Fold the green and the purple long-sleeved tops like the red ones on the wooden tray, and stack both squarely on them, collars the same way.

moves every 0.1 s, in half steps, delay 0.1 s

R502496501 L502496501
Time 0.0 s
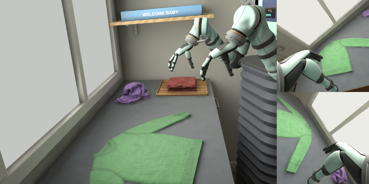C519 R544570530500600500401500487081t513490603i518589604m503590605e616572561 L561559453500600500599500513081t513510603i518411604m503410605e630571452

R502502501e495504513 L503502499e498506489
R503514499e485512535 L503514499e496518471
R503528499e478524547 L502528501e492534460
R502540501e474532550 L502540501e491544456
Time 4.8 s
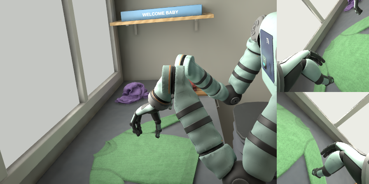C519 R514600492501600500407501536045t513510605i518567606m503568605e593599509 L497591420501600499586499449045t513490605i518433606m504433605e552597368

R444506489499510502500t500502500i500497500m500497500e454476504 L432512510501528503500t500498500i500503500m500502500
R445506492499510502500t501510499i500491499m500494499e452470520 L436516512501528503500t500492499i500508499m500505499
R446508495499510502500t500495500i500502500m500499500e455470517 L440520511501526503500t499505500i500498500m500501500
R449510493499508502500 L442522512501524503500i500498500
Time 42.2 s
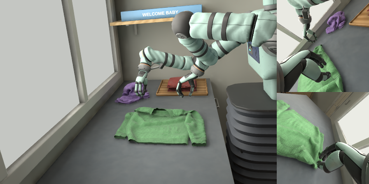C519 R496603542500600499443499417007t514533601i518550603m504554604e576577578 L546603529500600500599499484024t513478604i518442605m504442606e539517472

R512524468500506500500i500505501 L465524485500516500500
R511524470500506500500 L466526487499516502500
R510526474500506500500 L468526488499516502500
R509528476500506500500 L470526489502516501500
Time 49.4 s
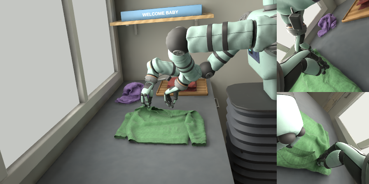C519 R502615535500600499435499424000t513534605i518539604m503541606e584586574 L530615529500600500590500456000t513456601i521458606m504464601e533529460

L502502484i501482501m499478503
L502504484t499514500i499488499m500486501
L503504486i498494499m501494500
L504504491t502502500i498498499
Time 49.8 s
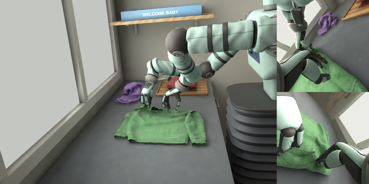C519 R502615535500600499435499424000t513534605i518539604m503541606e584586574 L530617526500600500590500456029t509482604i522439607m502441605e532529458

L502506494i498500499
L501508496
L503510497t501500501i498500500
L503508499i499500500
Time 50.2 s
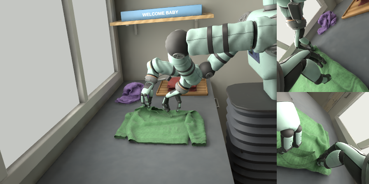C519 R502615535500600499435499424000t513534605i518539604m503541606e584586574 L531619525500600500590500456031t511483604i520439606m503439605e532531457

L501504498
L501500498t501499500
Li499501499
Lt501499500
hold
L503498499
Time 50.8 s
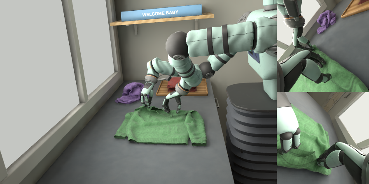C519 R502615535500600499435499424000t513534605i518539604m503541606e584586574 L530620525500600500590500456030t512482604i518440605m503439605e532532457

L503502499
L501506498
L501508498
L503510499
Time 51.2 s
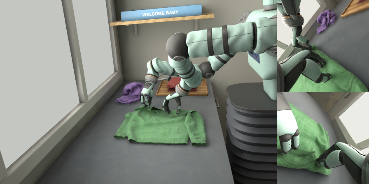C519 R502615535500600499435499424000t513534605i518539604m503541606e584586574 L530621525500600500590500456030t512482604i518440605m503439605e532533458

L503508499
L501506498
Lm501500500
hold
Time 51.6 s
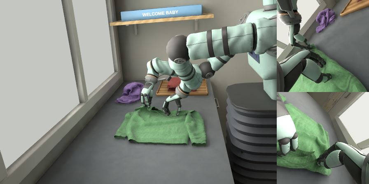C519 R502615535500600499435499424000t513534605i518539604m503541606e584586574 L530623525500600500590500456030t512482604i518440605m503439605e532535458

Lt501500500
Li500499500
Lt500497500i500501500m500502500
L503500499t500495500i500503500m500504500
Lm500504500
Lt500495500i500504500m500505500
Lt500495500i500504500m500505500
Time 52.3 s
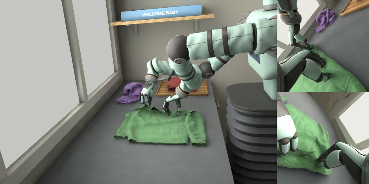C519 R502615535500600499435499424000t513534605i518539604m503541606e584586574 L530623525500600500590500456025t513479605i518442605m504442605e532535458

Lt500495500
Lt500495500i500504500m500505500
Ri495475483 Lt500494500i500504500m500505500
Lt500494499i500505500m500505500
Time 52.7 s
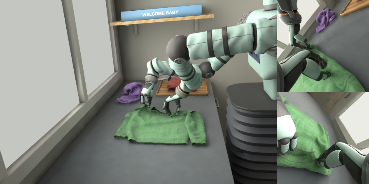C519 R502615535500600499435499424000t513534605i518539604m503541606e584586574 L530623525500600500590500456018t512476605i518445605m504446605e532535458

Lt500493499i500505500m500505500
Lt500493499i500505500m500505500
Li500506500m500505500
Lt500495500i500507500m500506500
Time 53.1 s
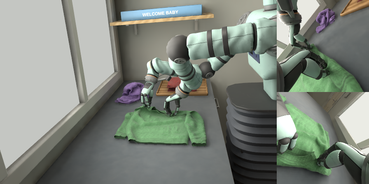C519 R502615535500600499435499424000t513534605i518539604m503541606e584586574 L530623525500600500590500456008t512471605i518448606m504451606e532535458

Lt500495500i500508499m500506499
Lt500495500i500509499m500507499
Lt500493500i500509498m500502499
Lt500496499
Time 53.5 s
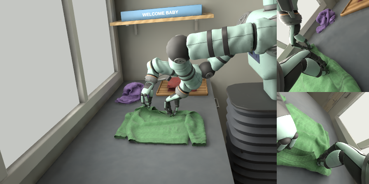C519 R502615535500600499435499424000t513534605i518539604m503541606e584586574 L530623525499600500590500456002t512468605i518454606m503455606e532535458

Lt501491497i499506498m500505498
Lt502482494i498512495m500510497
Lt503474490i497516493m501512495
Lt503471489i497517492m501512495
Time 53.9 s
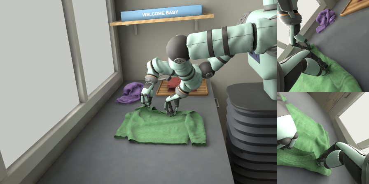C519 R502615535500600499435499424000t513534605i518539604m503541606e584586574 L530623525500600500590500456000t512469606i519457606m503455606e532535458

hold
hold
hold
hold
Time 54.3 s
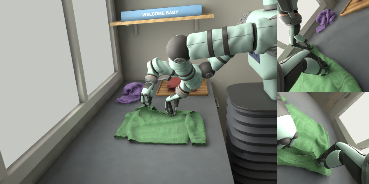C519 R502615535500600499435499424000t513534605i518539604m503541606e584586574 L530623525499600500590500456000t512468606i519455606m501456607e532535458

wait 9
L503498497
L503492497
L503484499
L503478503
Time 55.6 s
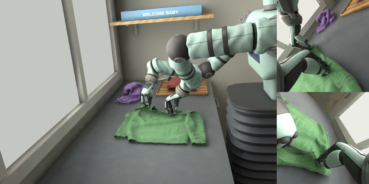C519 R501615535500600499435499424000t513534605i518539604m503541606e584586574 L531622525500600500590500456000t512468606i519455606m501456607e532534458

L504478506e501480509
L503478508e503482510
L505480510
L504480512
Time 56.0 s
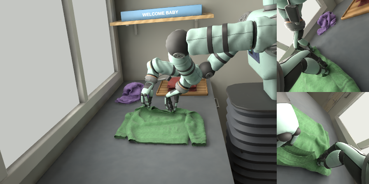C519 R502615535500600499435499424000t513534605i518539604m503541606e584586574 L531618527500600500590500456000t512468606i519455606m501456607e532531459

L505484510
L505488508
hold
L502496501
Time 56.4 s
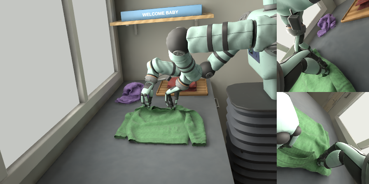C519 R502615535500600499435499424000t513534605i518539604m503541606e584586574 L532615529500600500590500456000t512468606i519455606m501456607e533529461

hold
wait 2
R503496503 L501496503
R503496510499498502500 L503496508
R506498517499496504500 L507498515
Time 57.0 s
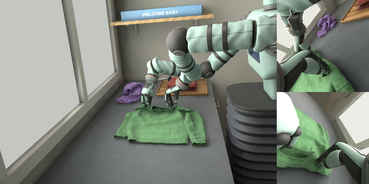C519 R502615536500600499435499424000t513534605i518539604m503541606e584586574 L531615530500600500590500456000t512468606i519455606m501456607e533529461

R509498523497494503500 L507498522
R507496526494492504500 L507496526
R508496529494492504500 L506496528
R508498529493492506500 L509498527
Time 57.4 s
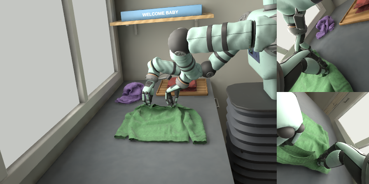C519 R503615541497600495439494421000t513534605i518539604m503541606e586586577 L533615535500600499590500456000t512468606i519455606m501456607e535530465

R507500526493492506500 L508498524
R507504526491492507500i495475483 L506504524
R508510524488492508500 L506510524
R508514524488492508500 L506514524
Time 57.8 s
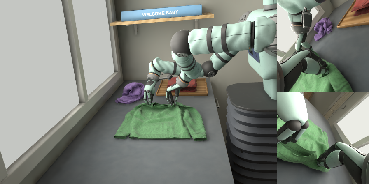C519 R504616547492599488445486418000t513534605i518539604m503541606e589586580 L534616542500600499590500456000t512468606i519455606m501456607e537532470

R508516524488492508500 L509516523e517516523
R508516524488494508500 L509516523
R507514526489496507500 L507512522
R506512524492498505500 L507510522
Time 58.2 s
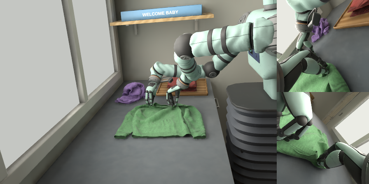C519 R505620553487597478450475417000t512534605i518538604m503541606e592588581 L535621547500600499590500456000t512468606i519455606m501456607e541536475

R507508522494500504500 L507508522e513528511
R505504515497500503500 L505504515e507530503
R503502508497500501500 L505502508e504522500
R503500503499500502500 Le504512500
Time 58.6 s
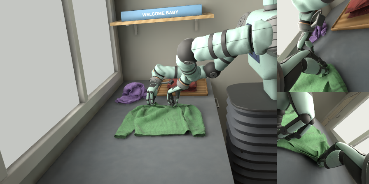C519 R506623557485595474451470418000t512534605i518538604m503541606e594589582 L536623552500600499590500456000t512468606i519455606m501456607e544541477

R502498501
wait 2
Rt506539475i495476484 Lt503473489i497518492
Rt504529485i497485491m501493494 Lt502482493i498511495m503505496
Rt501505497i500503499m500507499 Lt501499498i499497499m502494499
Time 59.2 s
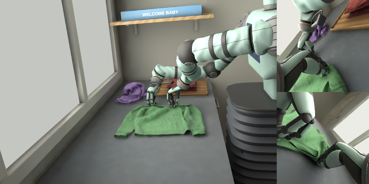C519 R506623558484595473451469418000t512534605i518538604m503541606e594588582 L536623552500600500590500456000t512468606i519455606m501456607e544542477

Rt500487500i500517502m500512499 Lt501511499i500487500m502487499
Rt500484500i500520501m499517500 Lt501514499i499484500m501486499
Rt502483500i499520500m499514500 Lt501514499i499487499m501487499
Rt501492499i499511499m500507500 Lt500508499m501491499
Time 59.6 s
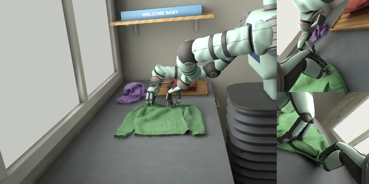C519 R506623558484595473451469418012t512526605i518551605m504552605e594588582 L536623552500600500590500456016t513474605i518445606m503446606e544542477

Rt500495500i499503500m500502500 Li500499499m501496499
Ri500498500 Li500502500m500501500
Rt500497501i500497501 Lt500497500i500501500m500499501
Lt501489498i500505499m500502500
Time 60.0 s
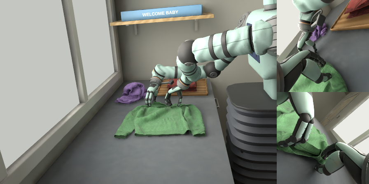C519 R506623558484595473451469418027t513520604i517560605m503559605e594588582 L536623552500600500590500456029t513481604i518440605m504439604e544542477

Lt501481496i500509498m500504499
Lt502480494i500511497m500505498
Lt501487496m500505499
Lt500498500i500502500
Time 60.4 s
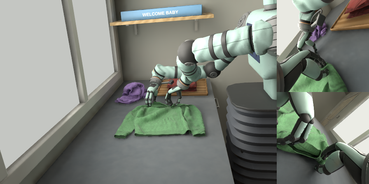C519 R506623558484595473451469418026t513520604i517558606m503559605e594588582 L536623552500600500590500456008t514466601i518448603m504443604e544542477

Rt500497501 L501496498t499504502i500499501m500500501
Lt499505502
Lt499505502i500498501
R502496501 L502494501t500505502i500498501
R503490503 L503488503t500504502i500498501e500506500
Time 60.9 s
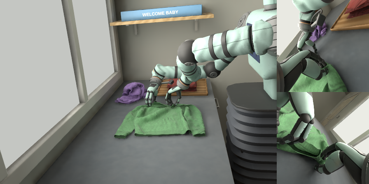C519 R506623558484595473451469418026t513520604i517558606m503559605e594588582 L536623552500600500590500456009t513467602i518448604m504444604e544542477

R503480508 L506480507m500500501e500510496
R504470512t500501500 L507472509t500502501e500512496
R505464515500502500500 L507466509t500507501i500497501m500500501e500512496
R505462515503504497500t500502499 L507466505t500509500i500495500m500498500e498514493
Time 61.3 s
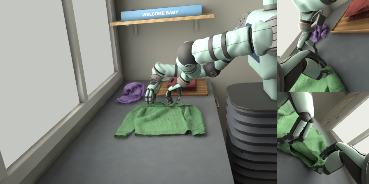C519 R506619560484595474451469418028t513518605i517558606m503559605e594588584 L537619554500600500590500456014t513471604i518446605m504444605e544544477

R502462511506506496500 L507466503i500496500e499516491
R501462509511510493500 L507468503500500500500e500510496
R499462508514512490500 L508470501t500502500
R497460507516516487500 L509468499
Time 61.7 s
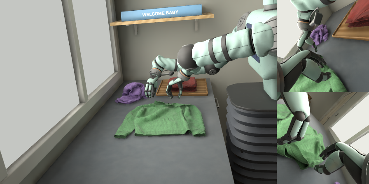C519 R507612563486597479446475420026t513520604i517558606m503559605e595585588 L538612555500600499590500456025t513479604i518442605m504442605e543546475

R498464506516516487500 L509472499
R499472504514512490500 L507480498
R499482502508508495500 L505486498
hold
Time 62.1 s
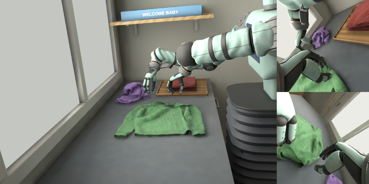C519 R506605566493599492436489424026t513520604i517558606m503559605e592580592 L539607556500600500590500456026t513480604i518442605m504442605e543544475

hold
hold
hold
L500494489
L497492480
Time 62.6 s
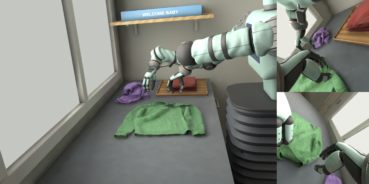C519 R506604566494600493435491425026t513520604i517558606m503559605e592580593 L540606556500600499590500456026t513480604i518442605m504442605e542543475

L491488467500502500500
L488482453
L484476436500504500500
L480472422500504500500
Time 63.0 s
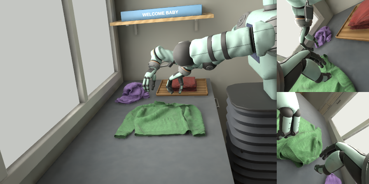C519 R506604566494600493435491425026t513520604i517558606m503559605e592580593 L538604549500600500589500455026t513480604i518442605m504442605e538542468

L479472415500504500500
L480474413498504499500e471472418
L480478413498506499500e476474416
L480482413498506499500e482480412
